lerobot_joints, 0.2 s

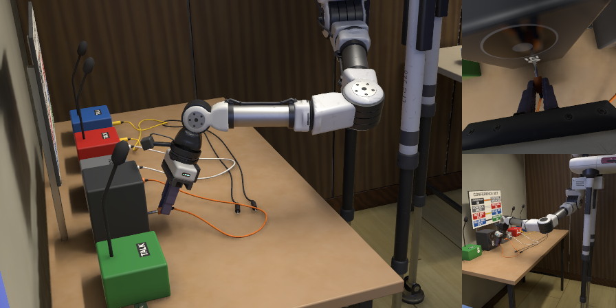R joints -76 70 89 95 -62 -69 -20, 801 240 48, 41 0 -91, 0 -100 -1, 13. Torso joints 649. Base. Camera 983 1431 703, -25 -88 -41, -95 30 -5
{"j1.pos": -76.1, "j2.pos": 70.1, "j3.pos": 89.1, "j4.pos": 94.9, "j5.pos": -62.0, "j6.pos": -69.4, "j7.pos": -19.6, "grip.pos": 12, "t1.pos": 649.1, "forward.pos": 0.0, "left.pos": 0.0, "turn_left.pos": 0.0}

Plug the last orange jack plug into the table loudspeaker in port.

{"j1.pos": -75.1, "j2.pos": 70.1, "j3.pos": 88.7, "j4.pos": 93.7, "j5.pos": -62.0, "j6.pos": -69.3, "j7.pos": -19.4, "grip.pos": 0, "t1.pos": 649.1, "forward.pos": 0.0, "left.pos": 0.0, "turn_left.pos": 0.0}
